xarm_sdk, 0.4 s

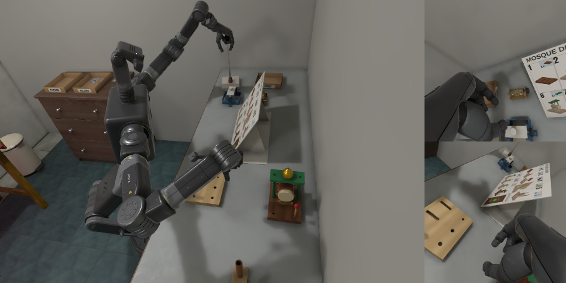R 363 -394 208, 0 0 -100, 33 94 0, 16, tips 15 25 125, 15 68 126, 7 44 74, -10 41 66, -21 39 59. L 540 281 383, 0 0 -100, -100 1 0, 16, tips 15 -25 124, 15 -69 126, 6 -43 74, -10 -40 66, -21 -39 60. Base. Camera 257 -1026 925, 8 75 -66, 97 -20 -12
right.set_servo_cartesian([363.2, -394.5, 208.2, 179.8, -0.2, 160.8])
right.set_gripper_position(142)
right.move_thumb(15.1, 24.9, 124.7)
right.move_index(15.2, 68.3, 125.9)
right.move_middle(6.5, 43.7, 73.9)
right.move_ring(-9.8, 40.6, 66.0)
right.move_little(-21.1, 39.5, 59.3)
left.set_servo_cartesian([540.2, 280.8, 383.4, -179.9, -0.2, -90.3])
left.set_gripper_position(138)
left.move_thumb(14.9, -25.3, 124.3)
left.move_index(15.3, -68.7, 125.5)
left.move_middle(6.1, -43.2, 74.3)
left.move_ring(-10.1, -39.8, 65.9)
left.move_little(-21.3, -38.7, 60.1)
base.move(0.0, 0.0, 0.0)

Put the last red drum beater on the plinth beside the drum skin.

right.set_servo_cartesian([305.4, -361.0, 198.1, 179.7, -0.4, 178.3])
right.set_gripper_position(139)
right.move_thumb(15.4, 25.7, 124.7)
right.move_index(15.1, 68.3, 125.8)
right.move_middle(6.5, 43.7, 74.0)
right.move_little(-20.9, 39.5, 59.4)
left.set_servo_cartesian([540.2, 280.9, 383.4, -179.9, -0.2, -90.3])
left.set_gripper_position(140)
left.move_thumb(15.0, -26.0, 124.3)
left.move_index(14.7, -67.6, 125.4)
left.move_middle(5.7, -43.8, 73.8)
left.move_ring(-10.1, -39.9, 66.1)
left.move_little(-21.0, -38.7, 60.0)
